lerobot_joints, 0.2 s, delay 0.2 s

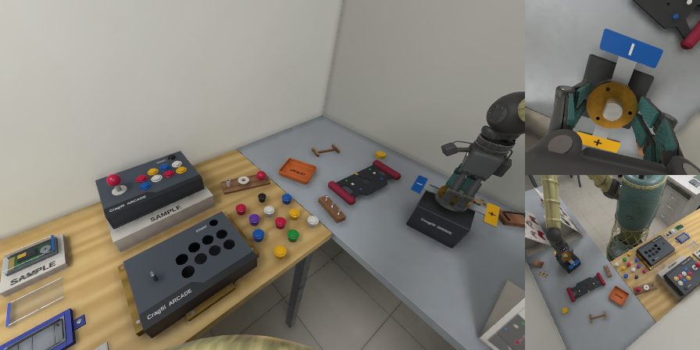R joints 147 25 12 105 143 51 133, 724 -310 131, 0 0 -100, 94 -35 0, 77. Torso joints 518. Base. Camera 130 28 575, 71 26 -65, 34 -94 0
{"j1.pos": 147.3, "j2.pos": 25.2, "j3.pos": 12.0, "j4.pos": 105.1, "j5.pos": 142.9, "j6.pos": 50.7, "j7.pos": 132.8, "grip.pos": 69, "t1.pos": 517.8, "forward.pos": 0.0, "left.pos": 0.0, "turn_left.pos": 0.0}

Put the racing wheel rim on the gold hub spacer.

{"j1.pos": 147.5, "j2.pos": 25.2, "j3.pos": 12.0, "j4.pos": 105.1, "j5.pos": 143.0, "j6.pos": 50.7, "j7.pos": 132.8, "grip.pos": 81, "t1.pos": 517.9, "forward.pos": 0.0, "left.pos": 0.0, "turn_left.pos": 0.0}
